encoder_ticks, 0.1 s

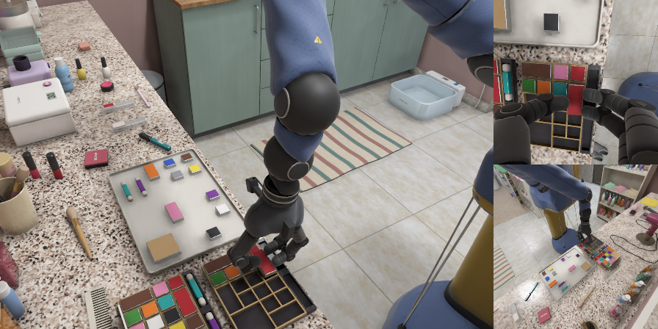R joints -40 135 26 128 -55 6 -8, 615 -384 28, 8 -9 -99, -97 24 -10, 18, tips 0 -21 159, 15 19 160, -15 19 160. Torso joints 537. Base. Camera 967 -55 667, -53 -56 -64, -73 68 0
1589,3584,2348,3502,1419,2117,1951,18,0,-21,159,15,19,160,-15,19,160,537,0,0,2048

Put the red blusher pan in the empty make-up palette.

1585,3583,2347,3502,1422,2112,1952,3,0,-15,156,15,14,158,-15,14,158,537,0,0,2048
